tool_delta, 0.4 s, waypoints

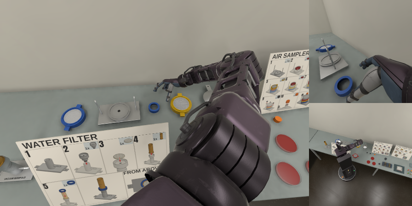R 34 576 491, -51 73 -45, -66 0 75, 78, tips 12 -6 105, 20 84 106, 5 84 105, -8 34 55, -18 34 49. Base. Head -52 53. Camera 1492, 0 80 60, 100 0 0

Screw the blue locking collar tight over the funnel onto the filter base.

R504495574499500501499t500500500i500500500m500500500r500500501l500500499 B500500500
